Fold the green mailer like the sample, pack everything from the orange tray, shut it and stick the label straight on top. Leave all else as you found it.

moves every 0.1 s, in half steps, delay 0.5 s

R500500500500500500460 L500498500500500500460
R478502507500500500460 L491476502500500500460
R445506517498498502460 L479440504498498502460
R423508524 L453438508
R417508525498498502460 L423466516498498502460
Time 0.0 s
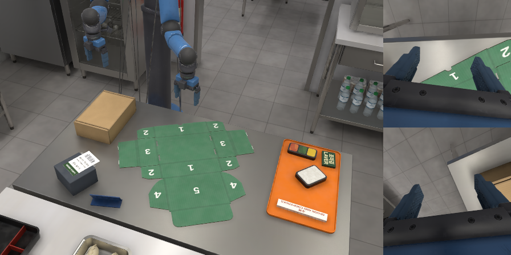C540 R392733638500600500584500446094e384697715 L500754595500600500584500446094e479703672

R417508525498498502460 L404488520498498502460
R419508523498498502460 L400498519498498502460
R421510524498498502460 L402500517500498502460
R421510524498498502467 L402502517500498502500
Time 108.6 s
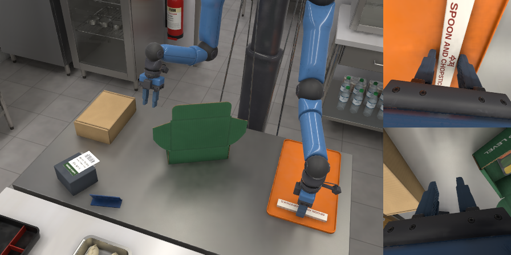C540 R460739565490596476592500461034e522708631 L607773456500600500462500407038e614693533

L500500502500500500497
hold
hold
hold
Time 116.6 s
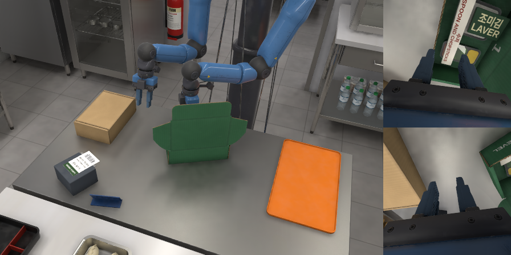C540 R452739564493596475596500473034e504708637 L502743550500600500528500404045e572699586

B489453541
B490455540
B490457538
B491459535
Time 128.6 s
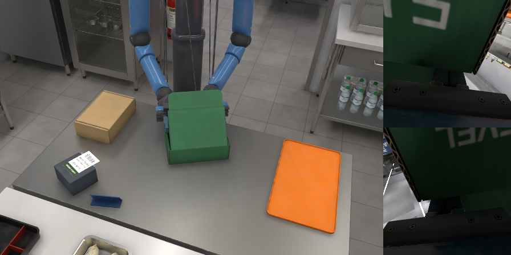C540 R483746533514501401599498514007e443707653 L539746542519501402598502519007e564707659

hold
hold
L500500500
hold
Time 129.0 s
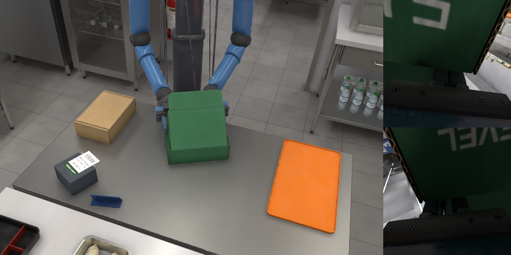C540 R483746533514501401599499513024e443707653 L538746542519502402598502519007e564707660

R500498500
hold
R500498500
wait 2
R494504525508496502500
R488510546515494505500
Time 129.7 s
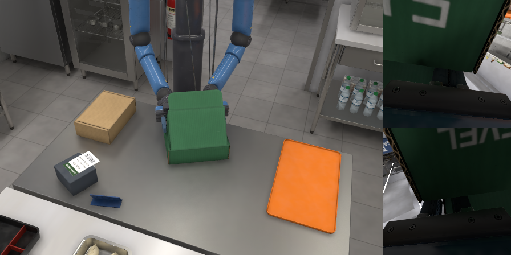C540 R483746533513501401599499513024e443707653 L539746542519502402598502519007e564707660

R487510548521496507500
R491506541523500505500
R493504533523500505500
R492502525523500505500
R494500519521500505500
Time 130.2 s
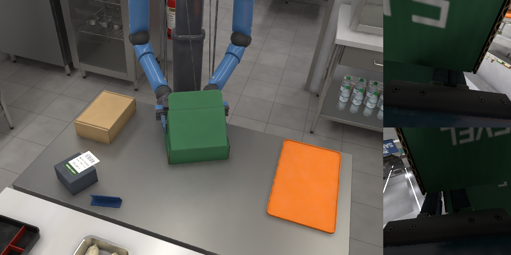C540 R481747539516509402599500516024e440706659 L539746542519502402598502519007e564707660

R487498513520500504500
R478492507518498504500
R474486507518498504500
R472484504516498503500
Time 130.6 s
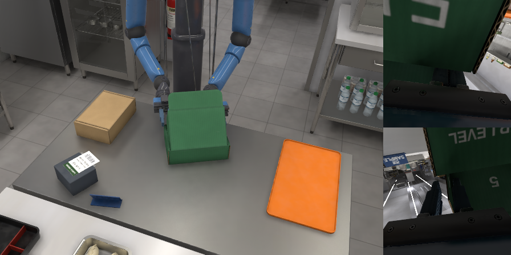C540 R480748546515527405599500516024e435703667 L538746542519502402598502519007e564707660

R472480504516498503500
R477456501521496505500
R485432501527492506500
R495430493522486511500
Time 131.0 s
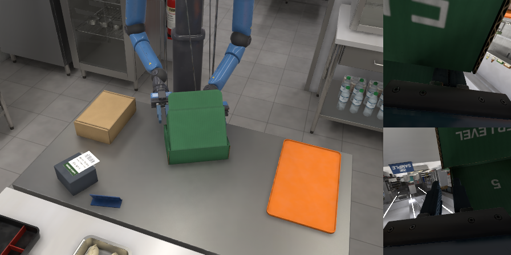C540 R476746548515539409599501516024e435702672 L539746542519502402598502519007e564707660

R502446480512478519500
R504458472507474524500
R504460470505472526500
R502460470505472526500
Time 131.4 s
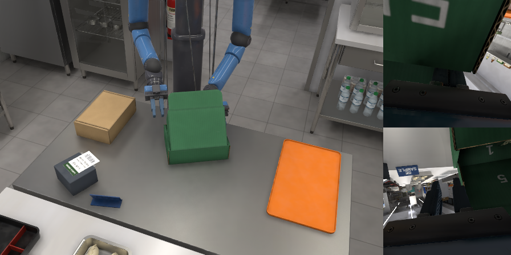C540 R470734549517555418598501521024e440701674 L539746542519502402598502519007e564707660

R502462470505474526500
R502460472502474527500
R504460472503474525500
R508458475505474526500
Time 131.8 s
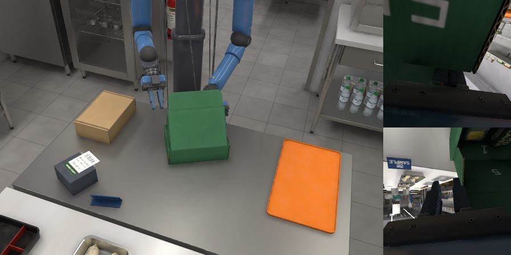C540 R471725544521562425591515538024e445705665 L539746542519502402598502519007e564707660

R511458478505472526500
R516458481505472526500
R521458486505474526500
R530464492505474526500
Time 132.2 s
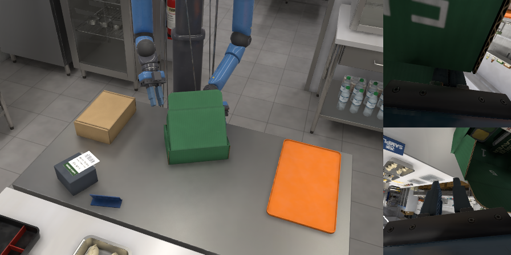C540 R472717537523569431577530556024e448707651 L538746542519502402598502519007e564707660

R539474498505474526540
R547486502503474525540
R550496507503472525540
R549502509505472526540
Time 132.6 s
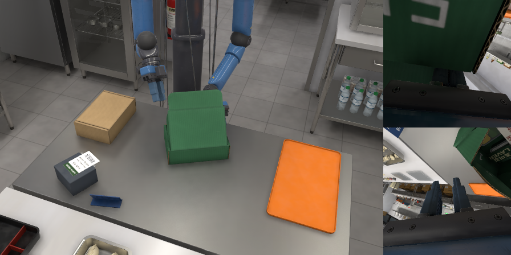C540 R476706533522577440553542573024e450708634 L538746542519502402598502519007e564707660

R549504509505474526530
R549508511505474526500
R546512514505472526500
R544518516505472526500
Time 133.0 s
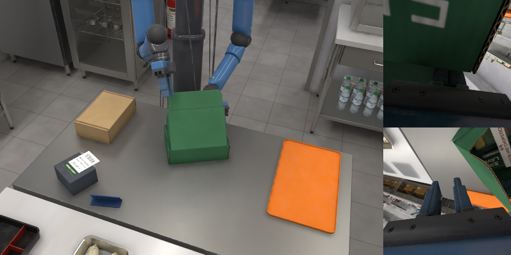C540 R486704534518582446528548583048e455706624 L538746542519502402598502519007e564707660

R539524519503474523500
R525528524504480517500
R505532532507492508500
R496538530510498502500
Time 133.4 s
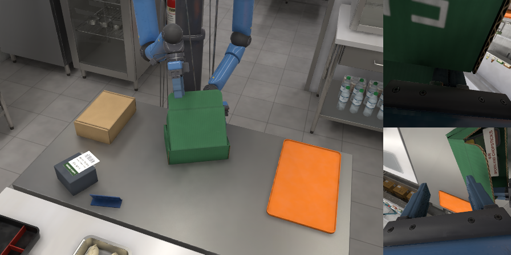C540 R496705536512587452503548588070e460704619 L538746542519502402598502519007e564707660

R495546523512500503500
R496554518514500503500
R498558510516500501500
R500556500518502502500
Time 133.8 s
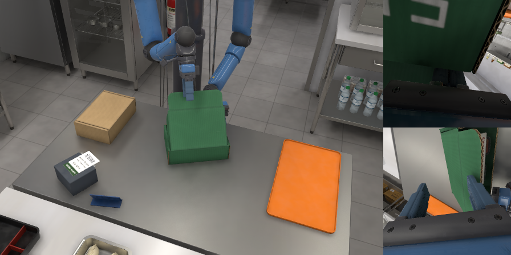C540 R501712542507590457485543589070e462705621 L539746542518501402598502519007e564707660

R502552492518502502480
R503548484516500501500
R503544476514500503500
R502532480510500502500
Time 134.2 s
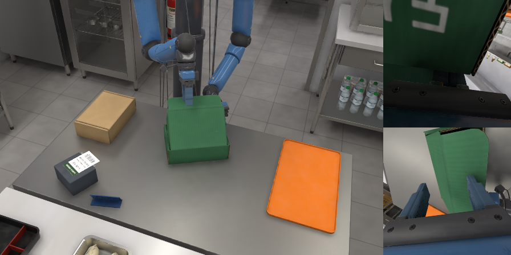C540 R501723544506594467484533593070e460705624 L538746542518501402598502518007e564707659

R501516488
R499506496500502498500
R498504500500502498497
hold
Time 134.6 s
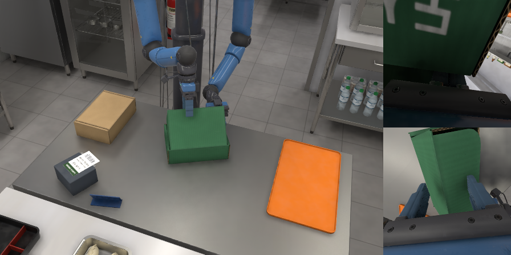C540 R502732541503598479483521596055e462704618 L539746542519501402598502519007e564707659

hold
L500498500500502502518
hold
hold
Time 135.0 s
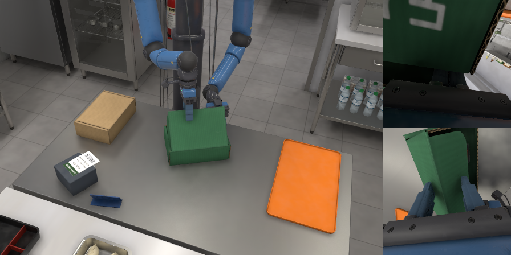C540 R502733540504598479483521596048e463703617 L539746542519502402598502519007e564707659

R498504500
L498500502500500500500
hold
hold
hold
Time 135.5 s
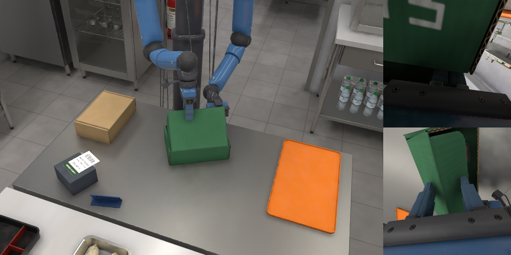C540 R502733540504598479484521596048e463703617 L539746542519502402598502519018e564707660

L499506524508500500500
L497510551517500498500
L494510556522502501500
L494508548528502504500
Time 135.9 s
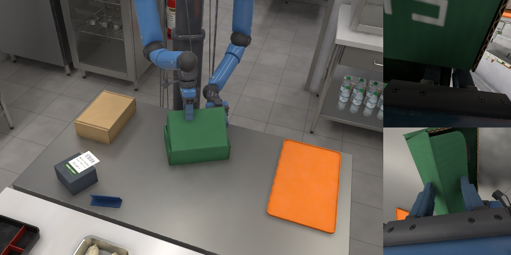C540 R502733540504598479484521596048e463704617 L538746542519502402598502519025e564707660

L496504538532500505500
L501498531533500507500
L524486530533502507500
R498504500498500500500 L543470530536504506496
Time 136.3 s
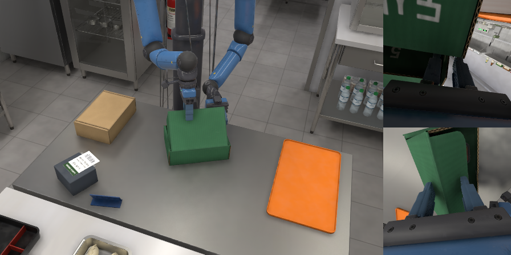C540 R502733540504598479483521596048e463704617 L538748552518515403598500518025e570705665

R498512502490500498500 L537442520534504505500
R497520505482498496500 L521420509532508505500
R496526509479498495500 L504430491524514503496
R495528511477498495500 L492452472514520501500
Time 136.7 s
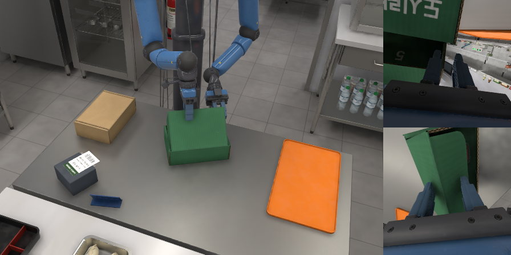C540 R502733540504598479483521596048e463704617 L541746559516540410599500517025e576702673

R496528509475500494500 L482472461511522498496
R496528509475500494500 L472482459509524498500
R498530510474500496500 L463496465508524500497
R498530508474502496500 L455510474508522500500
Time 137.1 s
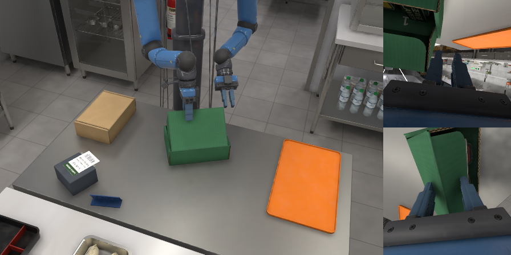C540 R501737542507594466483534592048e459706625 L545731560507558419600500509017e571700682

R498528508475500494500 L451520479508522500497
R498528508477500495500 L453526482508524500500
R499520504484500497500 L460536487508524500497
L471544494508522500500
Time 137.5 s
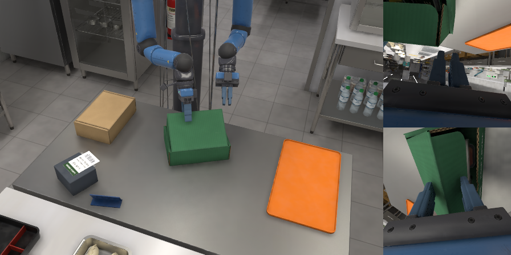C540 R501743545509585449484552584048e451708638 L538728552494563423600499491009e564704674

L482530496504514499500
L494512499
hold
hold
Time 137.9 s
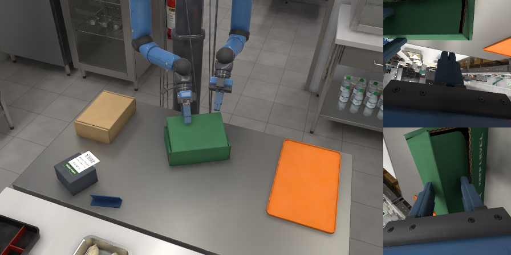C540 R501747546511577437486564576048e445708646 L529734549483568428597499476000e562706666

R500500500498500500508 L500508498
R500498502 L501518494
R498488510 L499516494
R496472520 L500508500
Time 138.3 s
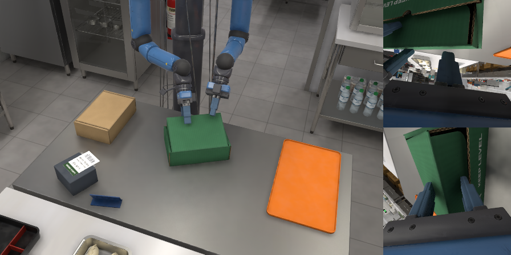C540 R501748546512577437486564576048e445708646 L527738548479569431595499470000e562706665

R493458533 L499512504
R489452541 L499518506502500500500
R480456526 L498526508
R469466512 L498532508
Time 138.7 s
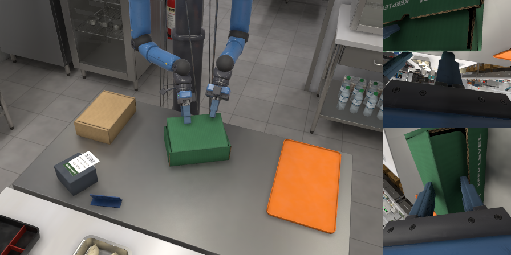C540 R500746548512576437486565575056e444707647 L527740547479569431595499470000e562706665

R464472504 L499536506
R462476498500502500512 L499534504
R440488473500516500500 L502530502
R417500447498530502500 L502524500
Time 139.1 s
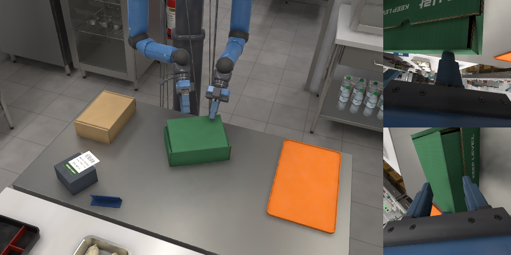C540 R498737554512576436486565575056e440707652 L527744548479569431595500470000e562706665

R410506435496536501500 L500516500
R408508433495536503500 L498504498
R408508435495536503500 L500484500
R406508434493538503500 L502466500500502500528
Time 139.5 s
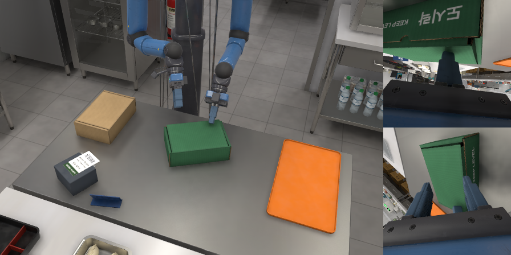C540 R485732551507576436492565576064e440706655 L527751550479569431595500470000e562706666

R405506436495538503500 L510466502505512497500
R407506439496536501500 L520476502511526494500
R407506437496536501500 L520484492511532494500
R407508437495538503500 L516490481511534494500
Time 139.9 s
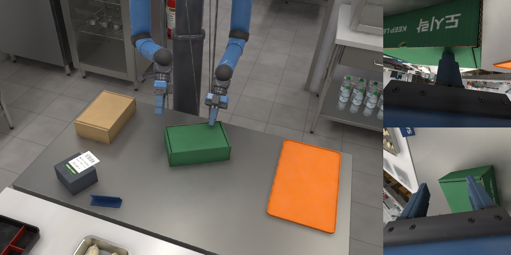C540 R467734539490574434509567574068e446707650 L527751550479569431595500470000e562706666

R407508437495538503500 L512494474511534494500
R407506437495536503500 L508498471511534494500
R407506437495536503500 L506500471514534493500
R409508439496536501500 L507500469514532493500
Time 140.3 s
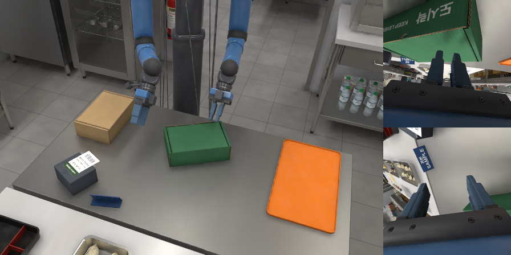C540 R446735525472572437528569567068e449708639 L530746549470574440589499455028e559706664

R413514440496524501500 L507500469511532494500
R421518442498512502500 L506500473511530494500
R452512465 L503500484507518495500
R486502489 L501500496502506498500
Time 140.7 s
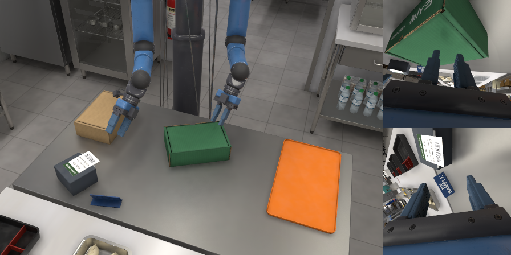C540 R425737512454570445544572554068e450706623 L532745543460581456574500433028e557708648

hold
hold
L502498502
hold
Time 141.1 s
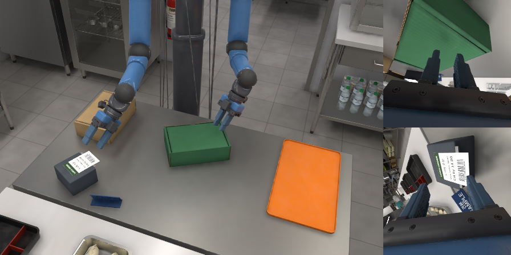C540 R409740501447569450550573547068e447702610 L533745537456585471559503419028e557707634

R500504498
R500504498
hold
hold
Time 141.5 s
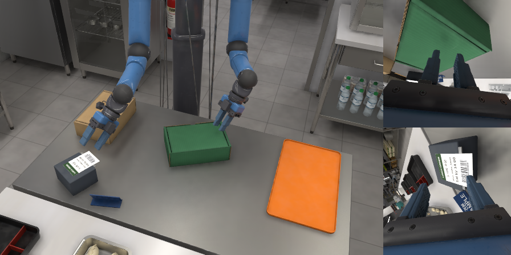C540 R409740501447568450549573547068e447702610 L533745538456585471559503419028e557707634

hold
R500526502
R499552504498498500500
R499552504
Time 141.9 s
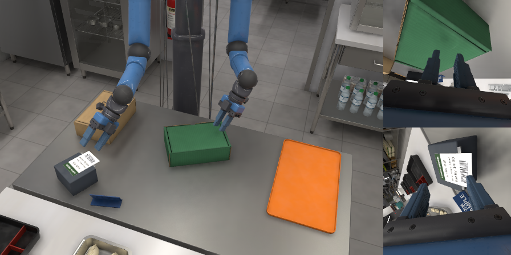C540 R409741501447568450549573547068e447702610 L533745538456585472559503419028e557707634

R498538502
R495520495
R492508492
hold
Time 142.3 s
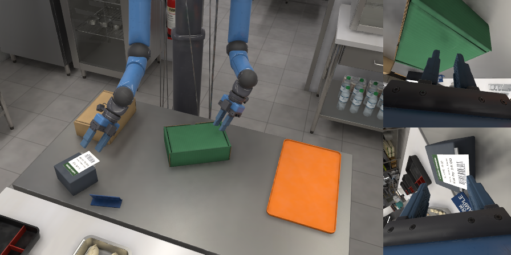C540 R409748501448568449549573547068e447702611 L533745538456585471559503419028e557707634

hold
hold
R500500500500500500497
hold
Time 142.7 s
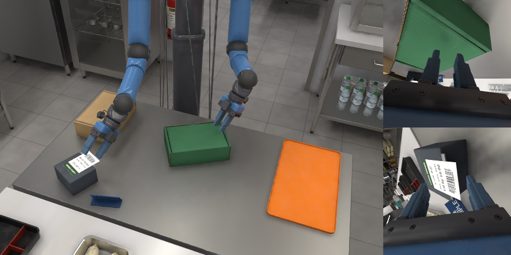C540 R408752500448568449549573547068e446702609 L533745538456585471559503419028e557707634

R500498500
R500498500500500500497
hold
R500500500500500500497
hold
R500498500500500500497
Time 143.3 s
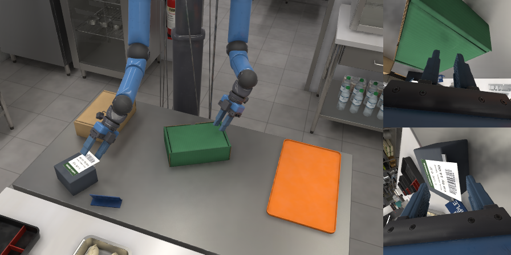C540 R408752500448568449549573547065e446702609 L533745538456585471559503419028e557707634

hold
R500500502500500500497
R500500502
R500500500500500500497
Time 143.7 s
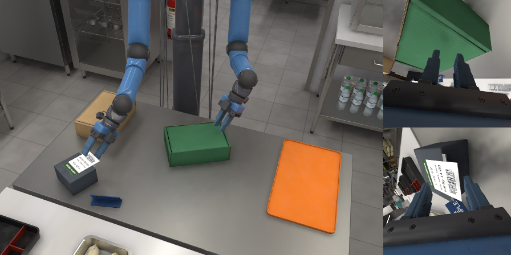C540 R408752500448568449549573547059e446702609 L533745538456585471559503419028e557707634

hold
R500498500500500500497
hold
R500500500500500500497
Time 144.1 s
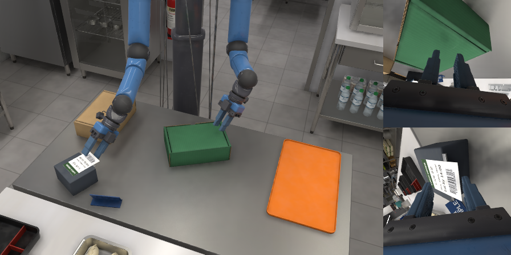C540 R408752500448568449549573547053e446702609 L533745538456585471559503419028e557707634

hold
R500500500500500500497
hold
R500500500500500500497
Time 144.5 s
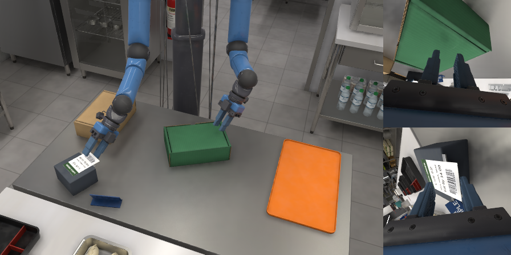C540 R408752500448568449549573547047e446702609 L533745538456585471559503419028e557707634

hold
R498498500500500500497
hold
R498500500500500500497
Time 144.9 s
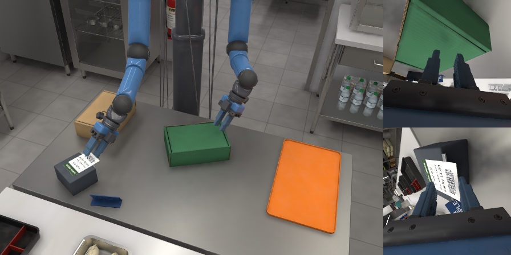C540 R408752500448568449549573547041e446702609 L533745538456585471559503419028e557707634

hold
R498500498500500500497
hold
R497500497498500502497
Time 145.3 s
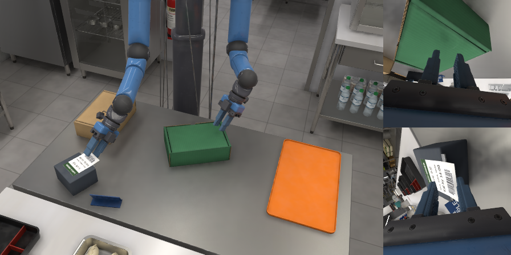C540 R408752500448568449549573548035e446702609 L533745538456585471559503419028e557707634

hold
R497502497500500500497
hold
R495502497500500500497
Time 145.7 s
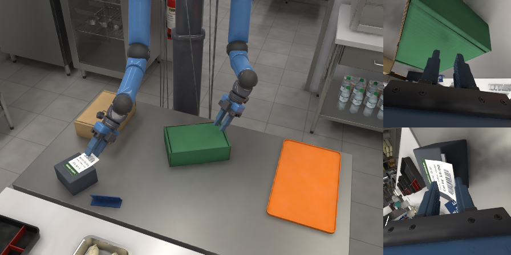C540 R409752500448569449549573548030e446702609 L533745538456585471559503419028e557707634

hold
R497504497500500502497
hold
R502498500500500500497
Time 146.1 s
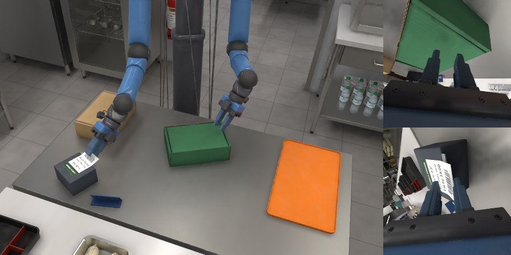C540 R409752501448569449549573548025e446702609 L533745538456585471559503419028e557707634

hold
R500498502500500500497
hold
R500500500500500500497
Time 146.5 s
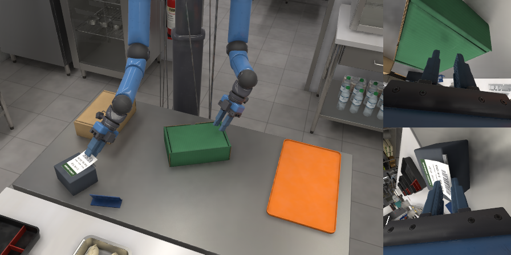C540 R408752500447568449549573548019e446702609 L533745537456585472559503419028e557707633

hold
R500498500500500500497
hold
R502500502500500500497
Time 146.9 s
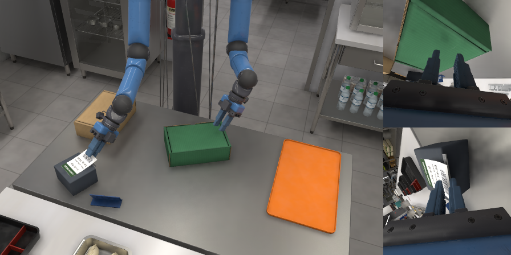C540 R408752500448568449549573548013e446702609 L533745538456585471559503419028e557707634

hold
R503508505
hold
hold
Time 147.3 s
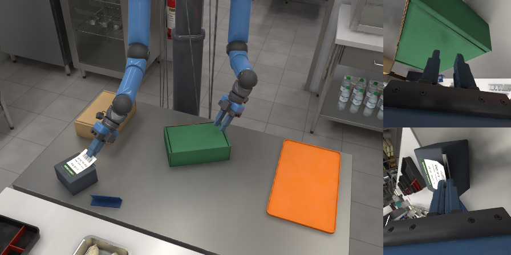C540 R408752500448568449549573548003e446702609 L533745538456585471559503419028e557707634

R502500502
R498490500
R495478495
R490466490
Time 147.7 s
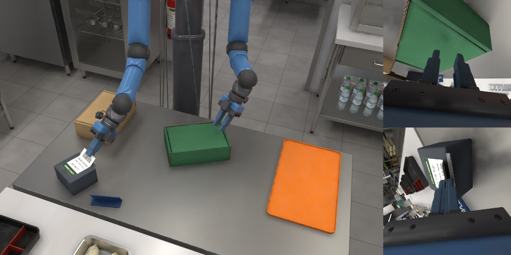C540 R407751499447567448548575546000e446702609 L533745538456585471559503419028e557707634

R487460485
R485458486
R485456486
R487452485
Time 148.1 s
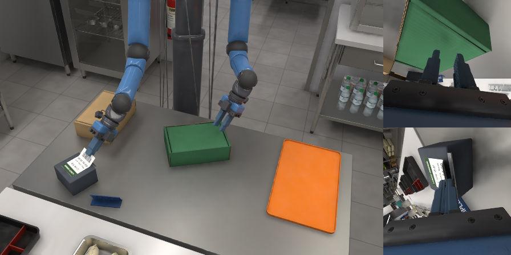C540 R407748499448568449549573548000e446702609 L533745538456585471559503419028e557707634

R503444488500490500500
R525446497500478500500
R556466514500474500500
R581488530500474500500
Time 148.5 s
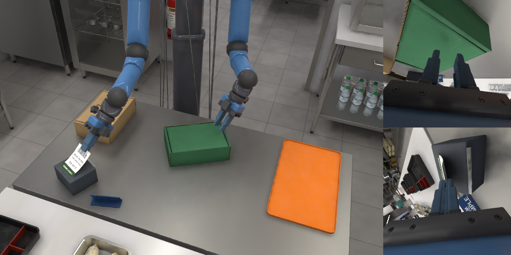C540 R404738496448568449549573548000e445700605 L533745538456585471559503419028e557707634

R592498537498474500500
R594502539498474500500
R594502537500474500500
R594502537500474500500
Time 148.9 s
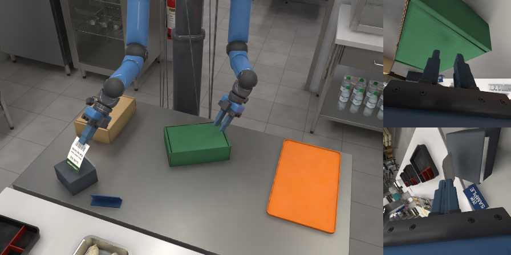C540 R412729496456568442541573555000e445701608 L533745538456585472559503419028e557707634

R594502537500474500500
R594500537500474500500
R594500537500474500500
R596502539500474498500
